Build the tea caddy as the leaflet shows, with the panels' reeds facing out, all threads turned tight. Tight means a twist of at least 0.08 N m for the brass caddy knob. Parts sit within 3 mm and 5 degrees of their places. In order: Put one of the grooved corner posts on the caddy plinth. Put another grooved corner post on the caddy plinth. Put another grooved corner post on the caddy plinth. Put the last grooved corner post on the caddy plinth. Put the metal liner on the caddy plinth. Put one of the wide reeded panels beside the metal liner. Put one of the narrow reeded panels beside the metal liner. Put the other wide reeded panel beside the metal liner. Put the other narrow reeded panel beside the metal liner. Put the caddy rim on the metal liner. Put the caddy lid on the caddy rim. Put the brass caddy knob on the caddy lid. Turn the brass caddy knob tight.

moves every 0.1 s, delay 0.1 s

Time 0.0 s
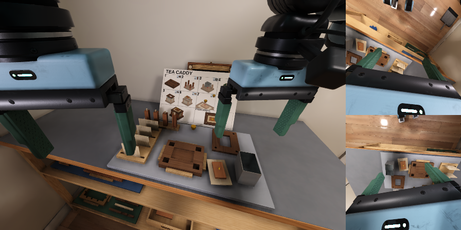C534 R538543297500600500400500496110e609509274 L472539282500600500400500496110e398504268 E497533

hold
B500500496
B500500487
B501500475
B501500463
B501500451
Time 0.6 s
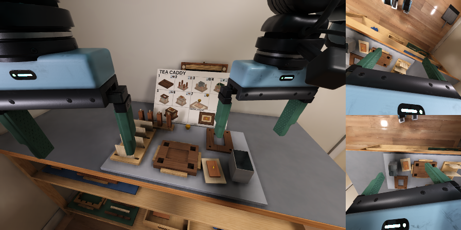C534 R538543297500600500400500496110e610509274 L472539282500600500400500496110e398504268 E497533

B502501442
B502501435
B502500429
B502500425
B502500424
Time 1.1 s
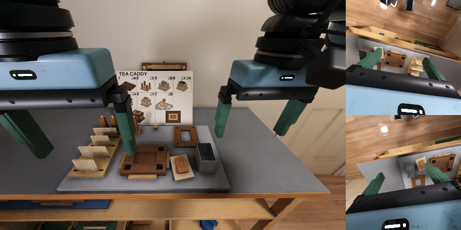C534 R538543297500600500400500496110e610509274 L472539282500600500400500496110e398504268 E497533

B502500425
B502501429
B502501435
B501500442
B501500450
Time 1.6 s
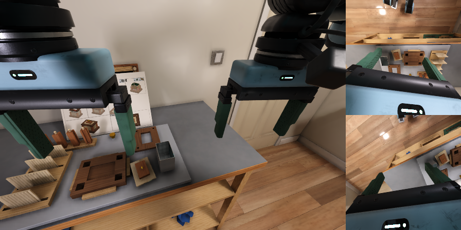C534 R538543297500600500400500496110e610509274 L472539282500600499400500496110e398504268 E497533

B501500461
B501500473
B500500486
hold
hold
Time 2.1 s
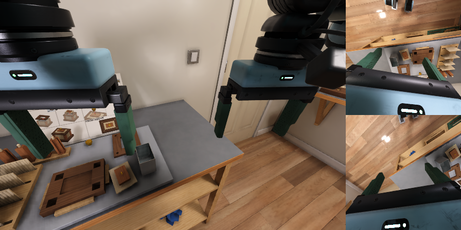C534 R538543297499600500400499496110e609509274 L472539282500600500400500496110e398504268 E497533

hold
hold
hold
hold
L493500505500503500460
L485500511500506500460
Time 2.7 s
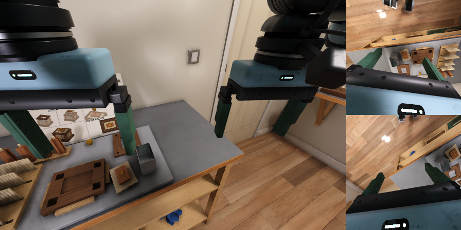C534 R538543297500600500400500496110e609509274 L471539283500600500400500497110e397504268 E497533

L472500521500511500460
L460500530500516500460
L452500535500519500460
L449501538500521500473e478520493
L447506539500522500500e480512488
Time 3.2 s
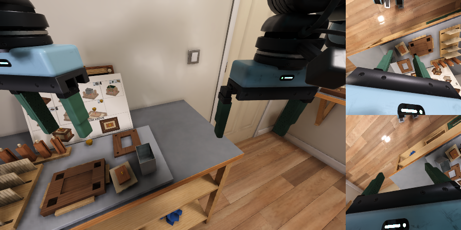C534 R538543297500600500400500496110e610509274 L452539297501600499403501524041e386515266 E497533

L447514539500522500500e482513489
L448526539501522500500e483514490
L447538540501522501500e484518492
L447544540501521501500e487522496
L447547540501521500500e491525501
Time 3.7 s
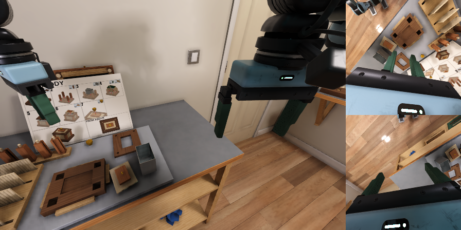C534 R538544297500600500400500496110e610509274 L423553319501600499421501561036e377524262 E497533

L447547540501522500500e495524504
L448547540501522501500e500522508
L451545538501520501500e505518512
L456542534501518500500e508515513
L468532525501514500500e508513512
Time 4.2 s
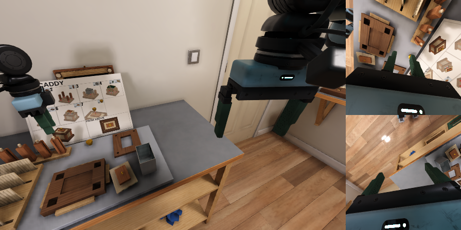C534 R538543297500600500400500496110e609509274 L395578339500600498451502587036e378535267 E497533

L481519516501509501500
L491508508
hold
L500501501501500500500
hold
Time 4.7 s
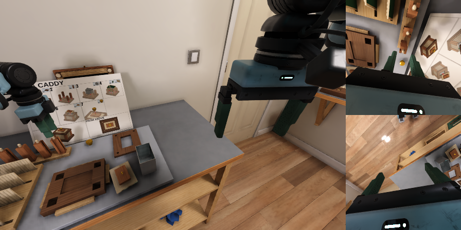C534 R538543297500600500400500496110e609509274 L387585345500600499461501592036e380538269 E497533

L500500500 E502500
E518503
E547507
E581512
E607515
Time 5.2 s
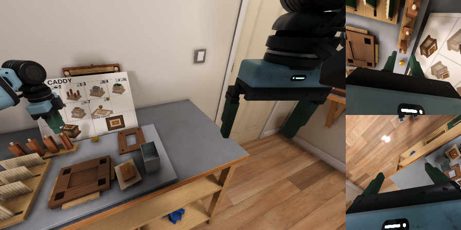C535 R546543293500600500400500507110e614509262 L401585357500600499471500596036e385537283 E504534

E619517
E614516
E591513
E556508
hold
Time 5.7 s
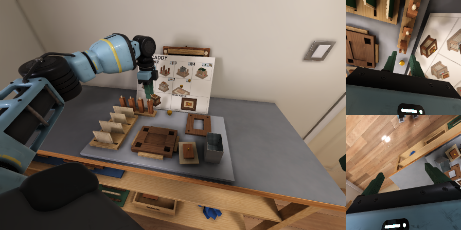C539 R575541258500600500420500560110e614507195 L488583391500600500528500596036e434536337 E537539

hold
hold
hold
hold
hold
L498509500
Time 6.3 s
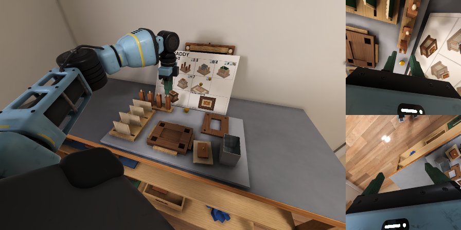C540 R576541254500600500424500565110e612507189 L498583392500600500534500594036e441535341 E540539

L496519500501499501500
L496526500
L499526500500500500500
L500521500
L500514500500500500464
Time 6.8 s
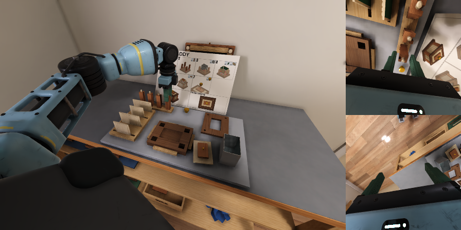C540 R576541254500600500424500565110e612507189 L496595392499600500533500594036e439541341 E540539

L500507500
hold
hold
L500498500
L500491500
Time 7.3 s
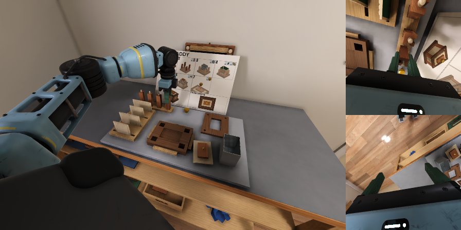C540 R576541254500600500424500565110e612507189 L496597392499600500533500594021e438541342 E540539

L500484500
L500480500e501488499
L500481498
L499488491
L497497481
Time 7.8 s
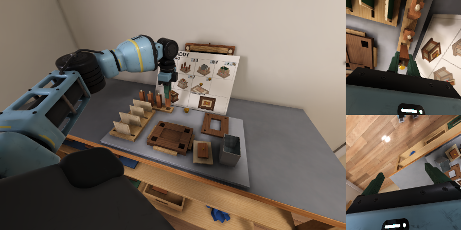C540 R576541254500600500424500565110e612507189 L496588390499600500533500594021e437537341 E540539

L494500466
L492500452
L490500444
L490500443499501500500e468500492
L493500456
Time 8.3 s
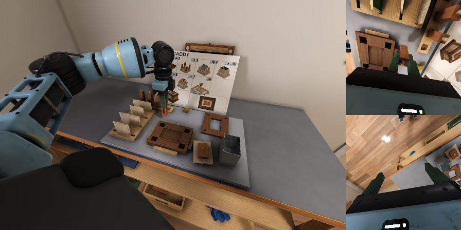C540 R576541254500600500424500565110e613507189 L492588365499600501534499594021e420539338 E540539

L496500472
L498504486
L499506496
L500505500
hold
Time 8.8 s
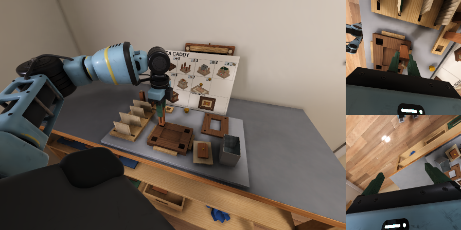C540 R576542254500600500424500565110e613507189 L491590357499600500534501594021e417540337 E540539

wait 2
L500501500
L500502500
L500503500
L500505500
L500506500
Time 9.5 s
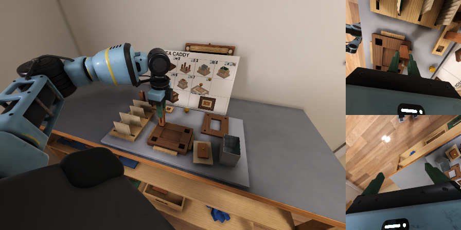C540 R576542254500600500424500565110e613507189 L491591357499600500534500594021e417540337 E540539

L500506500
L500506500500500499500
L500506500
L500505500
L500505500
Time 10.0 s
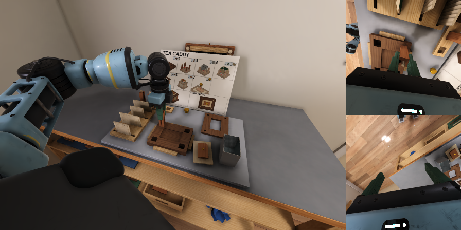C540 R576542254500600500424500565110e613507189 L491595357500600500534500594021e416541337 E540539

L500504500
hold
hold
L500500500500500500513
hold
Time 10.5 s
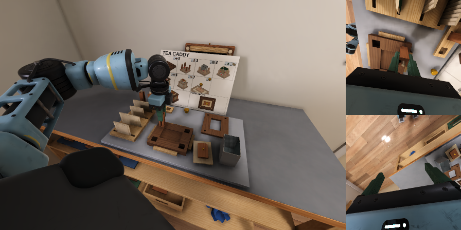C540 R576542254500600500424500565110e613507189 L491596357500600500534500594024e416542337 E540539

hold
hold
hold
L500495500
L500488500
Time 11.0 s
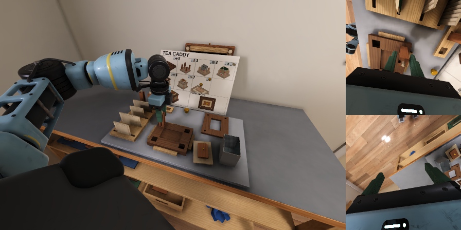C540 R576542254500600500424500565110e613507189 L491596357500600500534500594034e416541337 E540539

L500477500
L500467500
L498469504e503488499
L494478510e501490499
L486488522e496496498
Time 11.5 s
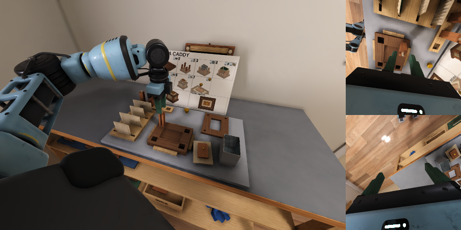C540 R576542254500600500424500565110e612507189 L490582359500600500534500594034e417537337 E540539

L478496534e495499498
L472499543
L469500548
L468500550
L467501551
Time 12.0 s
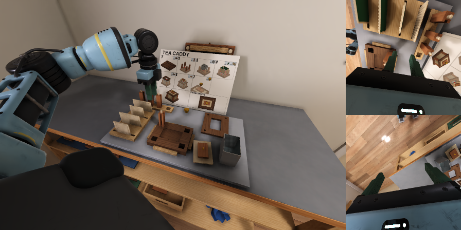C540 R576541254500600500424500565110e612507189 L477579380500600500534500594034e415537336 E540539

L469503548
L472506544501500501500
L479508533e515498505
L487508521
L494505511
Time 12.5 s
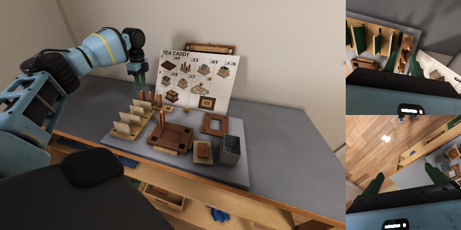C540 R576541254500600500424500565110e612507189 L462582402499600500534501594034e422537338 E540539

L498503504
hold
hold
L500508500
L500518500
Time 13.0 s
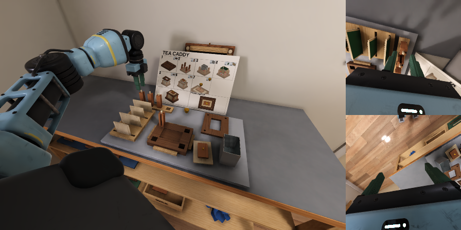C540 R576541254500600500424500565110e612507189 L461585404499600500534500594034e422538339 E540539

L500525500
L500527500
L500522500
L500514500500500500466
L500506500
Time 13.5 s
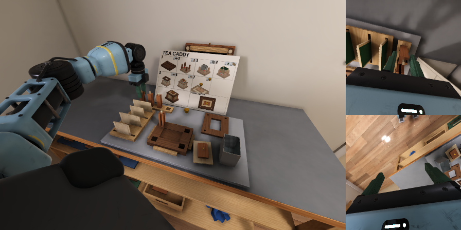C540 R576541254500600500424500565110e612507189 L461596404499600500534500594032e421543338 E540539

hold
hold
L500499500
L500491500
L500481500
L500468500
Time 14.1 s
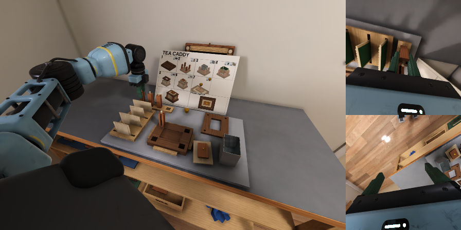C540 R576541254500600500424500565110e612507189 L461594404499600500534500594022e421542338 E540539

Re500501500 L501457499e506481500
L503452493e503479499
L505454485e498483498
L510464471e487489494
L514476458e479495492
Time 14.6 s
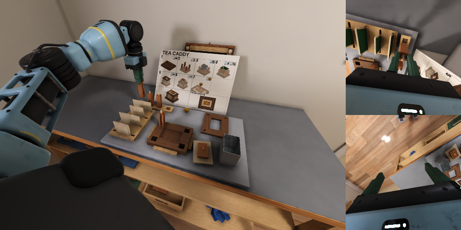C540 R576541254500600500424500565110e612507189 L463571400499600501534500594022e419533337 E540539

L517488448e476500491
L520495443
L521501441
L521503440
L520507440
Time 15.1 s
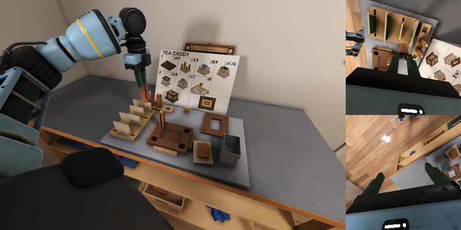C540 R576541254500600500424500565110e612507189 L473566370499600501534499594021e409534333 E540539

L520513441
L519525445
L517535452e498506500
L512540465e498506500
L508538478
